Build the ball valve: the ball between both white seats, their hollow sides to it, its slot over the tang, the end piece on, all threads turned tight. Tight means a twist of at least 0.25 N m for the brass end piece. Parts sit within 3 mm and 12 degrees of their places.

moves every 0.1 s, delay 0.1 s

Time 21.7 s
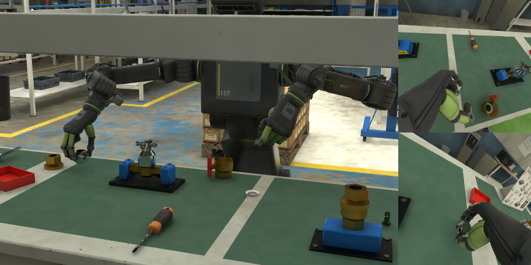C514 R411613649500600500430500429039t515519624i524574625m506574625r490541557l478541551e409569742 L541592615446571545524462589029t516483607i516423608m506457575r490460566l478461560e637568656

R553466495500490500500
R554466495500490500500
R555467495500490500500
R555467495500490500500
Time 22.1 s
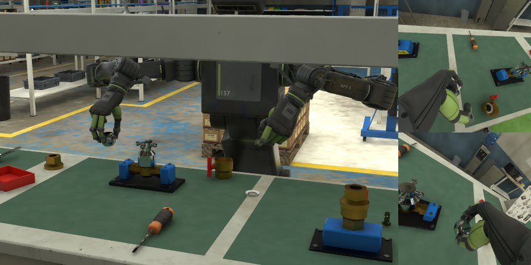C514 R434599647500600499441499419039t515519624i524574625m506574625r490543556l478542551e410565734 L541592615446571545524462589029t516483607i516423608m506457575r490460566l478461560e637568656

R555470495501489500500
R557476495501489500500
R559485495500490500500
R560494495500490500500
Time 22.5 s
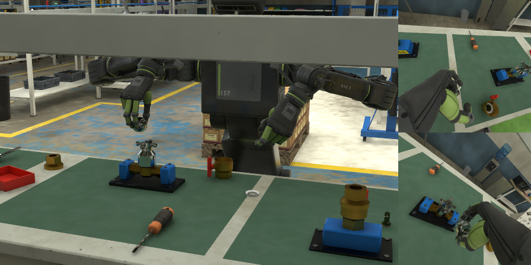C514 R459588644499600500455500411039t515519624i524574625m506574625r490543556l478542551e415561720 L541592615446571545524462589029t516483607i516423608m506457575r490460566l478461560e637568656

R560503495500490499500
R561510495500490499500
R560514495500490500500
R559515494500490500500
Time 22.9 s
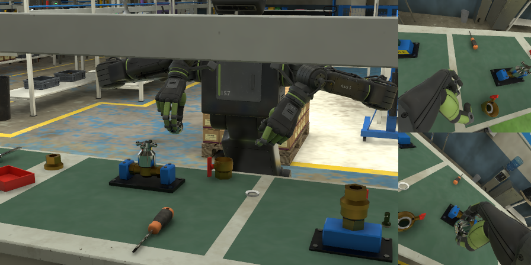C514 R486590642500600500469500405039t515519624i524574625m506574625r490543556l478542551e426561703 L541592615446571545524462589029t516483607i516423608m506457575r490460566l478461560e637568656

R558516495500490499500
R557517496500490499500
R547517496499491499500
R532516498499492500500
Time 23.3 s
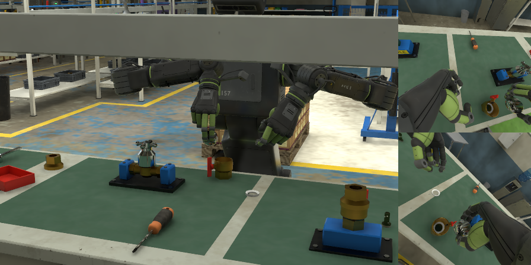C514 R512598639500600500484500401039t515519624i524574625m506574625r490543556l478542551e441563689 L541592615445571545524462589029t516483607i516423608m506457575r490460566l478461560e637568656

R517513500500495500500
R508508501500497499500
R503503501
R501500501
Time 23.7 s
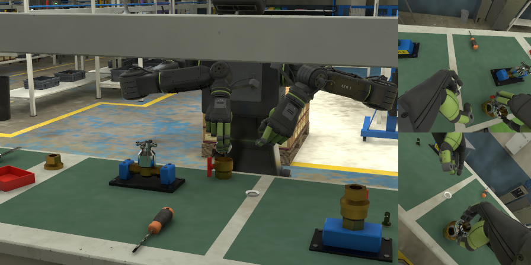C514 R519604639500600500491500400039t515519624i524574625m506574625r490543556l478542551e448566685 L541592615445571545524462589029t516483607i516423608m506457575r490460566l478461560e637568656

R500499501
hold
hold
hold
hold
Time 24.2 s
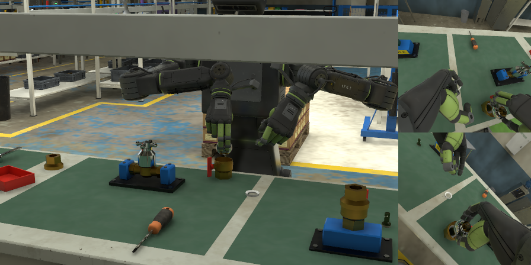C514 R519604639500600500491500400039t515519624i524574625m506574625r490543556l478542551e448567685 L541592615445571545524462589029t516483607i516423608m506457575r490460566l478461560e637568656

hold
R498498502
R497498502
hold
hold
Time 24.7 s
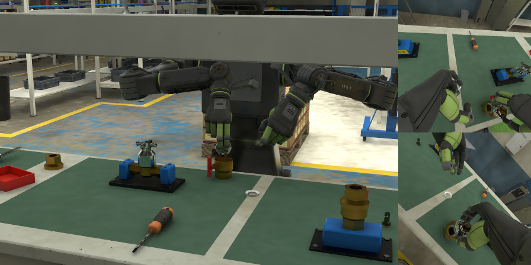C514 R519604639500600500491500400039t515519624i524574625m506574625r490543556l478542551e447567685 L541592615445571545524462589029t516483607i516423608m506457575r490460566l478461560e637568656

hold
R500504500
R500510500
R499513500
R499513500
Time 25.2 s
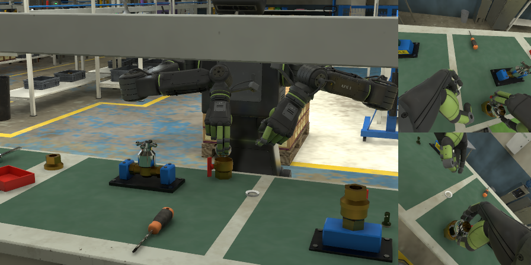C514 R519607638500600500491500400039t515519624i524574625m506574625r490543556l478542551e447568685 L541592615445571545524462589029t516483607i516423608m506457575r490460566l478461560e637568656

R499510500
R499506501t501522495i499488498m501489497
Rt500508499i499496499m500496499
R500499501t500499500i500501500m500501500
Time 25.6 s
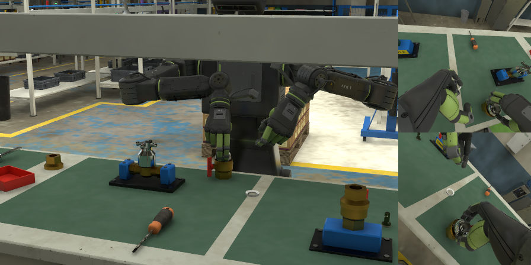C514 R519612638500600500491500400039t515519624i524574625m506574625r490543556l478542551e447571686 L541592615445571545524462589029t516483607i516423608m506457575r490460566l478461560e637568656

Rt500497500i500503500m499503500
Rt500496499i500505500m500506500
Rt500496500i500505500r500500503l500499504
R499499502t500498500i500503500m501502500r500499504l500499503
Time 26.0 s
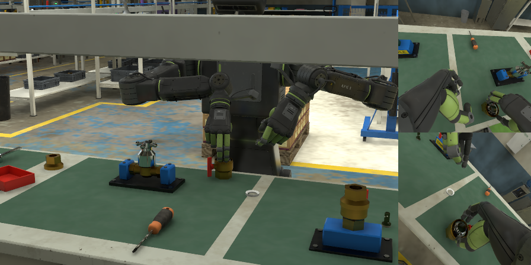C514 R519612638500600500491500400046t515516624i524577625m506577625r490543556l478542551e447571686 L541592615445571545524462589029t516483607i516423608m506457575r490460566l478461560e637568656

Rr500498507l501498505
Rl500500503
Rt500501500r500501503l500500503
Rr500500502l500500503
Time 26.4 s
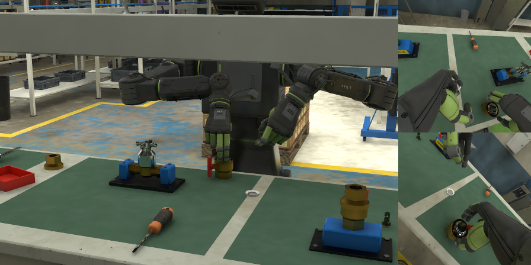C514 R519612638500600500491500400050t515514624i524579625m506579625r490541563l478540556e447571686 L541592615445571545524462589029t516483607i516423608m506457575r490460566l478461560e637568656

Rr500500502l500500502
Rr500499502
R499497501l501500501 L499500500500500499500t500501500i500499499
R499489501 L498507497496499494500
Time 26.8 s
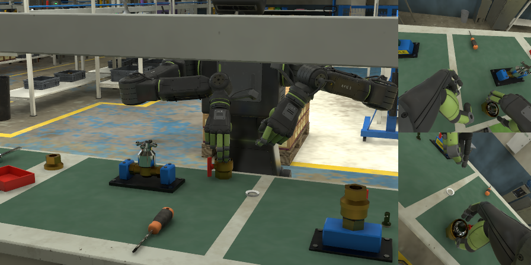C514 R519612638500600500491500400050t515514624i524579625m506579625r490541565l478540558e447571686 L541593615446571545524461589029t516483607i516423608m506457575r490460566l478461560e637568656

R497480500498500498500e498495501 L496516493492499490500i500499500
R492475498496499493500l500499501 L494525489489499485500
R485476496494498488500 L492531487486498481500
R480480493492497483500 L491533486484497480500
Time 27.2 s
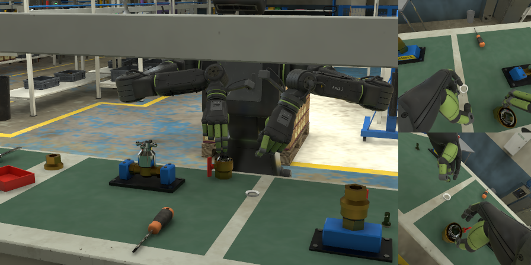C514 R517603637507600496492497400050t515514624i524579625m507579625r490540566l479539560e444569687 L540602610459584535516469594030t516484607i516422608m506457575r490460566l478461560e633568653

R476485491490497480500 L491534486484498481500e475500488
R475487490489496478500 L493534488485498481500e474503489
R476488490488496478500 L495532490485498482500e472507490
R476488490488497478500 L496526495488498486500e477508493
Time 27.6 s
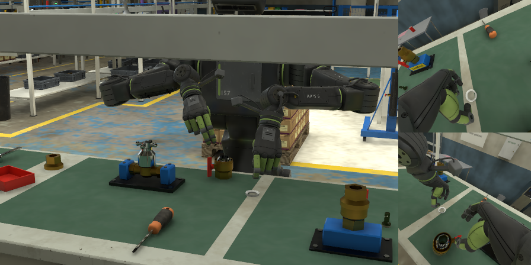C514 R508597631537591483494484401050t515514624i524579625m507579625r490540566l479539560e429575701 L538618603485598513507488599030t516484607i516422608m506457575r490460566l478461560e622569647

R477489491489497478500 L497519498491499489500e482506495
R481491492491497482500 L499512500494499493500e488504497
R487493494493498487500 L500507501497499496500
R494495497496499493500
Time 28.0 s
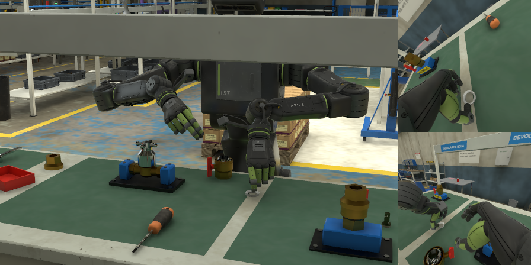C514 R499592627562574474492472404050t515514624i524579625m507579625r490540566l479539560e420582717 L537626601500600501504499600030t516484607i516422608m506457575r490460566l478461560e614572645

L501501501
hold
L501499501
hold
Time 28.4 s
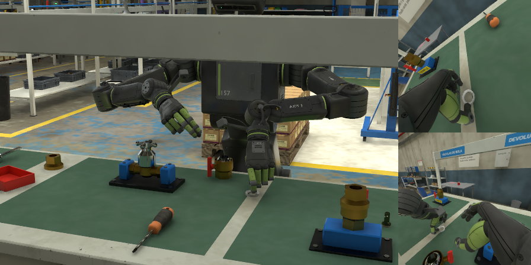C514 R498592626565570472492470405050t515514624i524579625m507579625r490540566l479539560e419583719 L537626601501600501504499600030t516484607i516422608m506457575r490460566l478461560e613572645

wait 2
R501499501
R502499501
R502499501
hold
R501499501
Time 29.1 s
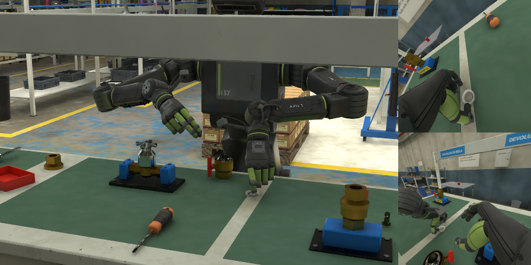C514 R499592626565571472492470405050t515514624i524579625m507579625r490540566l479539560e420583719 L537626601501600501504499600030t516484607i516422608m506457575r490460566l478461560e614572645

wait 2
Rt500497501i499504501m499495498
Rt500489501i497512501m499482489
Rt500480500i494520500m499470471
Rt500478498i494519498m500471458
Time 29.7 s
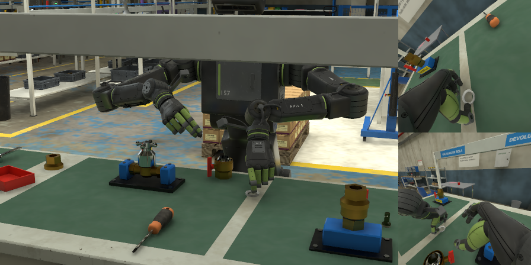C514 R499592626565571472492470405054t515507625i522588626m506566618r490540566l479539560e420583719 L537626601501600501504499600030t516484607i516422608m506457575r490460566l478461560e614572645

Ri494514497m501485465
Rm501495479
Rt500497499m500499491
hold
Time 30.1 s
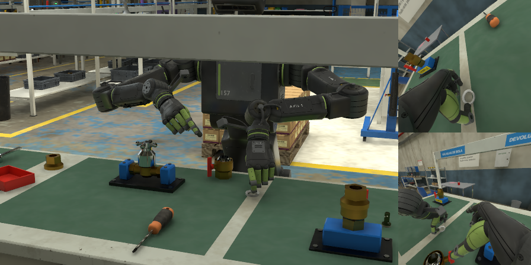C514 R499592626565571472492470405071t515489623i515606624m506544577r490540566l479539560e420583719 L537626601501600501504499600030t516484607i516422608m506457575r490460566l478461560e614572645

hold
L501500502
L501501503
L501502503
L501502503
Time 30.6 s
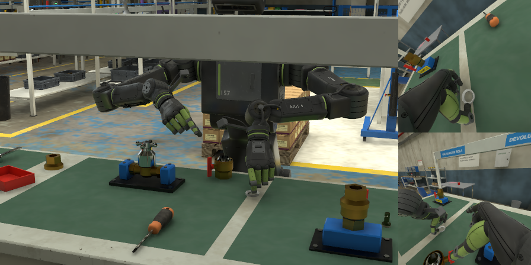C514 R499592626565571472492470405072t515487623i515606624m506544574r490540566l479539560e420583719 L537627602501600501504499600030t516484607i516422608m506457575r490460566l478461560e614572645

L500503502
L500504501
L500504501
L500504501
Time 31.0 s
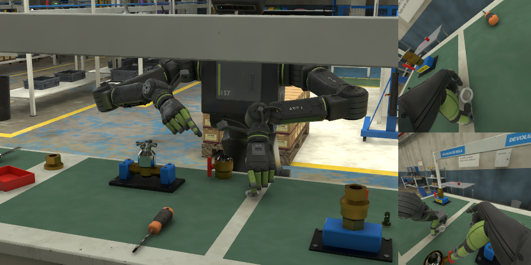C514 R499592626565571472492470405072t515487623i515606624m506544574r490540566l479539560e420583719 L537629602501600501504499600030t516484607i516422608m506457575r490460566l478461560e614573645

L500504501
L501504501
L501505501
L500499501
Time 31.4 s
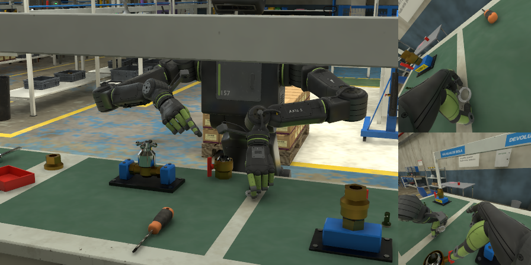C514 R499592626565571472492470405072t515487623i515606624m506544574r490540566l479539560e420583719 L537631602500600501504499600030t516484607i516422607m506457575r490460566l478461560e614574645

hold
hold
L501499501
hold
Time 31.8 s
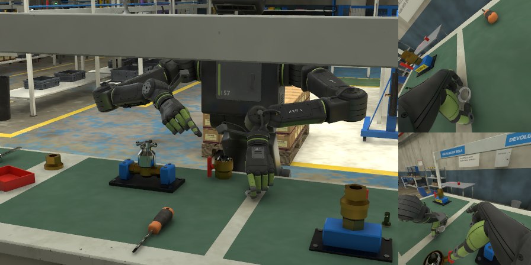C514 R499592626565571472492470405072t515487623i515606624m506544574r490540566l479539560e420583719 L537631602501600501504499600030t516484607i516422607m506457575r490460566l478461560e613574645

hold
Lt500499500i500501500
Lt500495499i500505500
hold
Lt501495500i501505500
Li501505500
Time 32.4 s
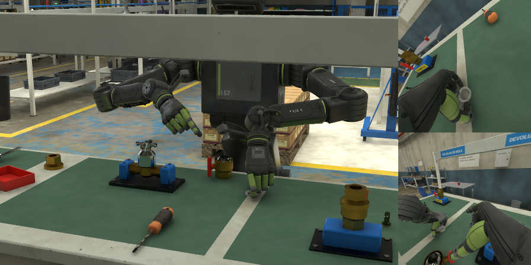C514 R499592626565571472492470405072t515487623i515606624m506544574r490540566l479539560e420583719 L537631602501600501504499600024t516480606i516426608m506457575r490460566l478461560e614574645

Li501505500
Lt500503500i499500500
Lt500500499i500501499m500500499r500500499l501500499
L501500500t499498499i500502499m500500497r500500497l501500497
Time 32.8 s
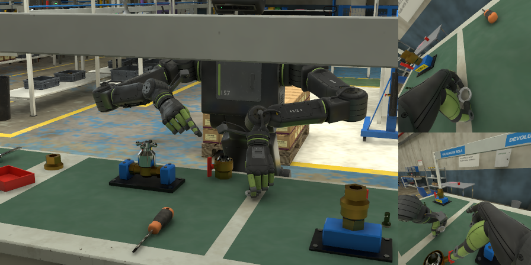C514 R499592626565571472492470405072t515487623i515606624m506544574r490540566l479539560e420583719 L537631602501600501504499600022t517480607i517429608m506457575r490460566l478461560e614574645

L501501500t500496499i501504499
L500501501i500504499m500500497r500500497l501500497
Li501504499m500500497r500500497l500500498
Lt501497500m500500497l500500498
Lm500500497r500500497l500500498
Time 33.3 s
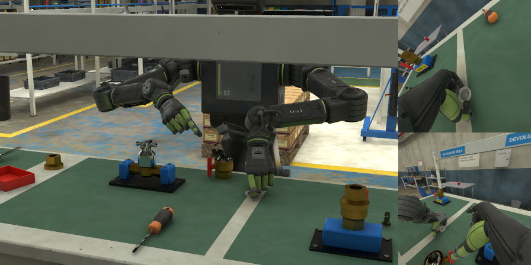C514 R499592626565571472492470405072t515487623i515606624m506544574r490540566l479539560e420583719 L537631602500600500504500600020t516478606i517430607m506457571r490460562l479461556e614575645

Lm500500497l501499498
hold
Lm500500497r500499498l500499498
Rt500503501i500499501
R501495499498499497500t500516501i500488502 L500496501
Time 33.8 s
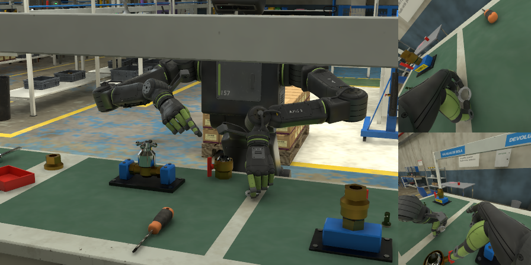C514 R499592626565571472492470405072t515487623i515606624m506544574r490540566l479539560e420583719 L537631602500600500504499600019t517478606i517430607m506457566r490460559l479460553e614575645

R502490497496499492500t500517500i500488502 L500489501m500499499r500498499
R504484495493498486500t500513497i500489500 L499478502503499504500
R505479493491497482500t500509492 L497469503506496508500
R506477491489497480500t501511485i500498498 L495466503510494512500
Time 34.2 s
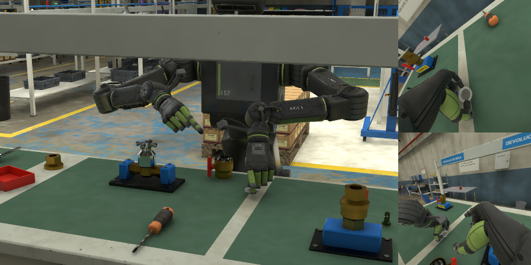C514 R500588624574561470490466406048t515504623i515592627m506544574r490540566l479539560e420585719 L537627602498600503503498600020t517478607i517430607m506456564r490458557l478459552e614573645

R507477491489496480500t501509486i500493488 L493468504514492516500
R507478491489496480500t501504491i501489482 L492469504516491518500
R507478490489497479500t499502498i500493494 L492469504516490519500e505495501
R508479490491498481500t500508498i500494503m500500498r500500498l500500498 L492470505516490519500e507496502
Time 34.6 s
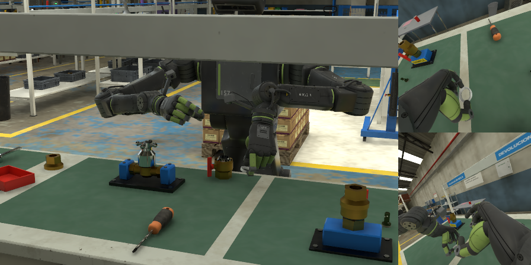C514 R503577620590531468483456412032t516515608i515581616m506544574r490540566l479539560e422588718 L533612604475595520495478597020t517478607i517430607m506456564r490457557l478459552e617570646

R510481490492498484500t500501500i500499497m501500500r500500501l501500500 L492470505516491519500e506499502
R514486492493498488500t501505499i501494494m500500499r500500499l500500499e511499481 L492470506516491519500e505502502
R515491494496499493500t500496500i500503493m500500501r500500501l500500501e512505485 L492471506516491519500e505503502
R512495497498499496500i500502496m500500501e510507490 L492471506517491520500
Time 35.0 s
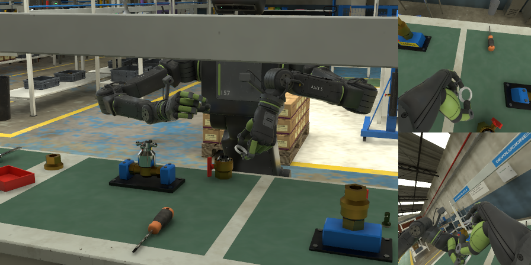C514 R508568615595504469475450417025t516519607i516576611m506544573r490540565l479539559e425583710 L528599607445576535491453588020t517478607i517430607m506456564r490457557l478459552e620569647

R508498499e506504494 L491471506517490520500
R504499500 L491472507516490519500
L490472507516491519500
L490472508516491519500
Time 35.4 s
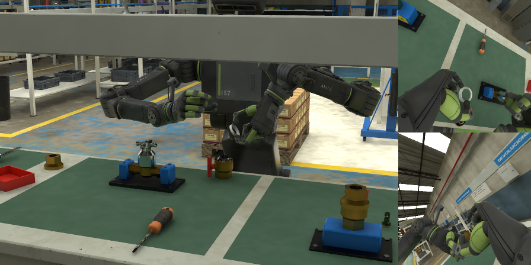C514 R512567614595500470474450418029t516516607i516578607m506543574r490540566l478539560e428585707 L523585609421546540496431572020t517478607i517430607m506456564r490457557l478459552e622571648

L490472508516491519500
L490475507514492517500
L492480506512493514500
L495486505508495510500
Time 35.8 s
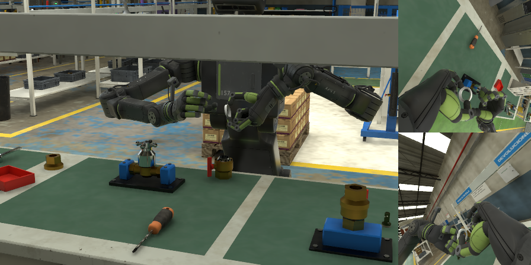C514 R512567614595500470474450417029t516516607i516578607m506543574r490540566l478539560e428585707 L518572612407513535509417555020t517478607i517430607m506456564r490457557l478459552e624575649

L497491504504497506500
L498495502502499503500
hold
L500499501500500500500
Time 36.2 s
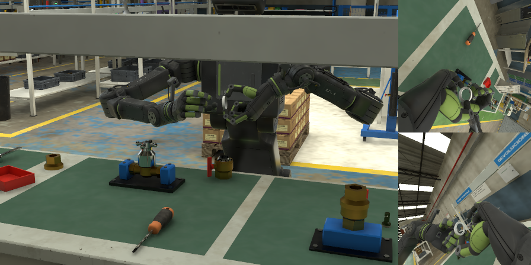C514 R512567614595500470474450417029t516516607i516578607m506544574r490540566l478539560e428585707 L516568613405500531515414548020t517478607i517430607m506456564r490457557l478459552e625577650

hold
L500499502
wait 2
R501499501
R505499498499500497500
R510500496498499495500
